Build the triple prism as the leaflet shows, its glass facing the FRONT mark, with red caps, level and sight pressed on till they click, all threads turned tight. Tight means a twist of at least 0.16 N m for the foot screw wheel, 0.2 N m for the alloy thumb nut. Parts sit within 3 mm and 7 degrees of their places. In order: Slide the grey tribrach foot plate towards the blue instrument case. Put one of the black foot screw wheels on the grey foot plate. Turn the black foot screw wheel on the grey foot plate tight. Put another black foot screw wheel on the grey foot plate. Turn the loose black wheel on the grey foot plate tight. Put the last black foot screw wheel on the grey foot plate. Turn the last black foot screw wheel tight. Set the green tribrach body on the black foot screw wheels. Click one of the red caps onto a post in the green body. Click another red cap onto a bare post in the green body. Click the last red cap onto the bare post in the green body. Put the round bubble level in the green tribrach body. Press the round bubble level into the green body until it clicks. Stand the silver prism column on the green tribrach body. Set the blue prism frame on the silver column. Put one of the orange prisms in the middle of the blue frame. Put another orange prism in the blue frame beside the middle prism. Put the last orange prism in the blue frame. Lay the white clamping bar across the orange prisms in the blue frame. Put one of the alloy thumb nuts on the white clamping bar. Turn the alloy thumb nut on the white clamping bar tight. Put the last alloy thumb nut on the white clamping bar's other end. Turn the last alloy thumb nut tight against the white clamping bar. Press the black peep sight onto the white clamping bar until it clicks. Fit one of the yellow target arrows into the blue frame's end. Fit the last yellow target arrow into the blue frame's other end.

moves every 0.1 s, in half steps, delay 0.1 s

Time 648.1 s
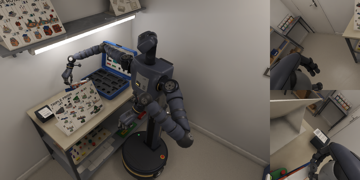C540 R357746570501600501450501413018t514531624i523565625m506564625r490540561l479539555e438676613 L495701409501600500593499537021t515471625i524435625m507435625r490459566l479461560e575699388

R500500500500566502500t504516495i499492497m500492497r500501497l500501498
R500500498500562500500l500501498
R500500498500560500500
R502500498500562500500t503514495m499493497r499501499l500501499
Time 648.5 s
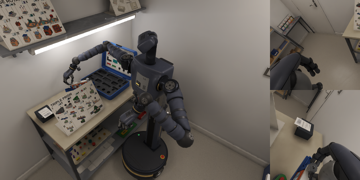C540 R357746570501600500412501452018t515532624i524565625m507564625r490541557l479540552e445673618 L495701410501600500593499537021t515471625i524435625m507435625r490459566l479461560e575699388

R502500498500564500500t503516495m499492497l500501499
R500500498500570500500r499501499
R498500498500582500500r500501499
R498500498500594500500i499491498
